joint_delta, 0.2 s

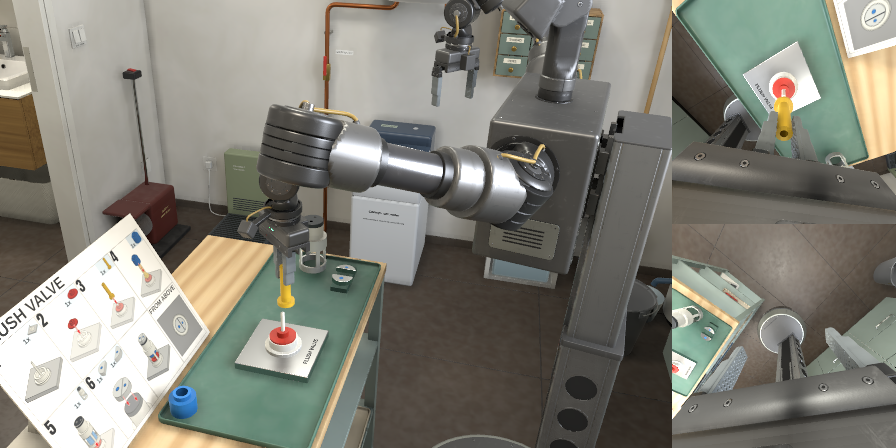R joints 157 50 -113 141 -77 49 -154, 314 -309 382, 0 0 -100, -48 -88 0, 110. L joints 120 47 -123 122 -71 12 38, 449 333 187, 0 -1 -100, 85 -53 0, 19. Torso joints 789. Camera -42 1214 838, 35 -81 -47, -91 -41 2

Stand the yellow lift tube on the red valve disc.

R500500499499499500498500 L496505494489497495476493
